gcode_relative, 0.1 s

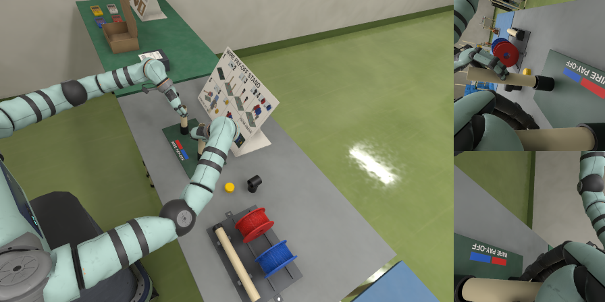R 633 -31 145, 40 27 -88, -54 84 1, 22, tips 13 21 104, 18 55 105, 4 55 105. L 670 138 133, 46 -10 -88, 20 98 -1, 22, tips 13 -21 104, 17 -56 105, 4 -54 105. Base. Camera 260 -496 833, 47 41 -78, 74 -66 9

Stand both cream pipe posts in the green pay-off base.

T1 G91 G1 X0.3 Y-0.1 Z-1.3 A0.1 B-0.2 C0.0 S6.7
T2 G91 G1 X0.0 Y0.0 Z0.0 A0.0 B0.0 C0.0 S6.6
